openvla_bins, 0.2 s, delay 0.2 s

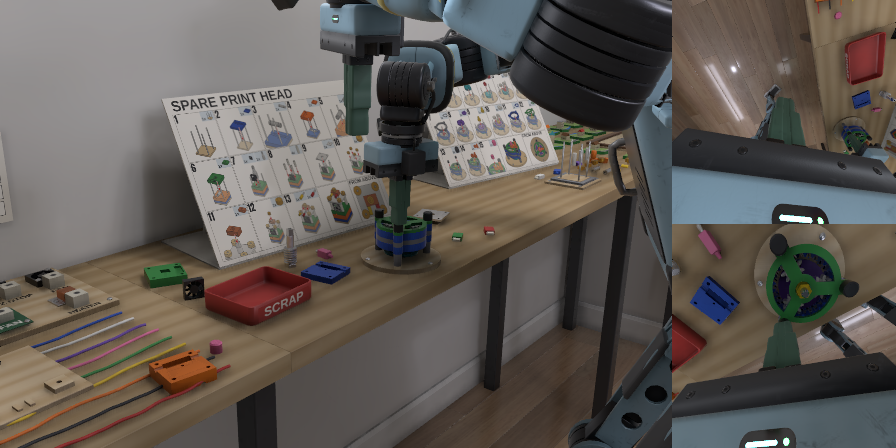R 101 -12 1153, -1 96 30, 88 -13 46, 0. L 22 -106 760, 0 95 30, -32 -29 90, 0. Base. Camera 429, 0 -95 -30

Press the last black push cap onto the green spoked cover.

129 115 125 128 128 128 0 128 128 128 128 128 128 0 128 128 128
